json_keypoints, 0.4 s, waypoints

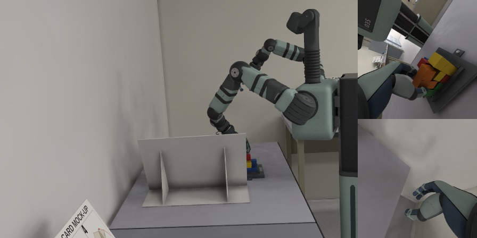R 470 -396 333, -1 0 -100, 100 1 -1, 35, tips 12 15 105, 20 63 106, 5 63 105, -8 34 55. L 377 22 83, 2 -12 -99, 94 35 -2, 21, tips 12 -22 104, 20 -56 105, 5 -55 105, -8 -36 47. Base. Camera -262 1930 655, 44 -88 -19, -90 -43 -8
{"right": {"points": [471.5, -396.6, 452.6, 442.9, -396.4, 332.9, 498.1, -396.1, 332.4], "thumb": [12.0, 15.1, 104.5], "index": [19.9, 63.2, 105.5], "middle": [5.2, 62.8, 104.9], "ring": [-8.2, 33.8, 55.2]}, "left": {"points": [374.0, 35.8, 202.1, 395.9, 28.6, 82.6, 357.9, 14.5, 83.4], "thumb": [12.5, -22.2, 104.4], "index": [20.1, -55.5, 105.3], "middle": [5.0, -55.2, 105.0], "ring": [-8.4, -36.4, 46.8]}, "base": [0.0, 0.0, 0.000]}

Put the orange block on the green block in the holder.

{"right": {"points": [471.5, -397.0, 452.5, 442.9, -396.8, 332.7, 498.1, -396.5, 332.2], "thumb": [12.1, 14.7, 104.5], "index": [19.9, 63.0, 105.3], "middle": [5.1, 62.5, 104.9], "ring": [-8.2, 33.6, 55.1]}, "left": {"points": [366.2, 58.3, 193.6, 388.2, 29.2, 78.6, 363.9, 20.1, 79.1], "thumb": [15.5, -37.3, 100.3], "index": [18.6, -47.3, 103.3], "middle": [4.9, -48.9, 102.9], "ring": [-8.4, -36.0, 47.2]}, "base": [0.1, 0.0, 0.000]}
